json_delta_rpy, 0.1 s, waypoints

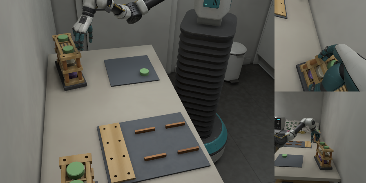R 531 -557 221, 0 -3 -100, 99 -15 0, 72, tips 15 3 125, 24 90 126, 6 91 126, -10 40 65, -21 39 59. Base. Camera 1669 85 912, -75 -24 -61, -31 95 1

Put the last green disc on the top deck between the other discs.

{"arm": {"position": {"x": -34.6, "y": 72.8, "z": -30.0}, "rotation": {"roll": 0.8, "pitch": -0.2, "yaw": 18.7}, "grip": 0.76, "thumb": {"thumb_x": 0.1, "thumb_y": -0.6, "thumb_z": -0.1}, "index": {"index_x": 0.0, "index_y": 0.8, "index_z": -0.1}, "middle": {"middle_x": 0.0, "middle_y": 0.3, "middle_z": -0.1}, "ring": {"ring_x": -0.1, "ring_y": -0.3, "ring_z": 0.6}, "little": {"little_x": 0.4, "little_y": 0.3, "little_z": -0.3}}, "base": {"forward": 0.2, "left": -0.4, "turn_left": 0.0}}
